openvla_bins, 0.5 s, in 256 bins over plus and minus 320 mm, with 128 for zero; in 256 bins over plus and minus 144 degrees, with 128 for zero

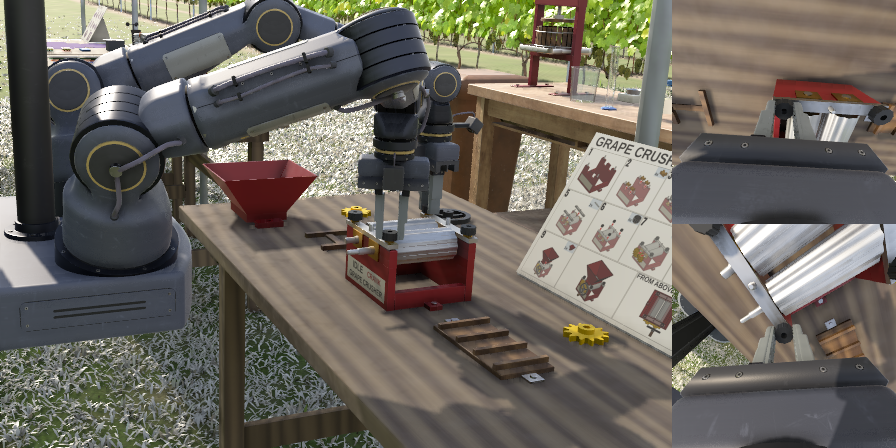R 87 11 1394, -4 96 26, 100 5 -5, 23. L 170 -34 1571, -4 96 27, 38 26 -88, 23. Base. Camera 519, 4 -96 -27

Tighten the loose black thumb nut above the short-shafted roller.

128 128 128 126 180 142 0 128 128 128 126 180 143 0 128 128 128
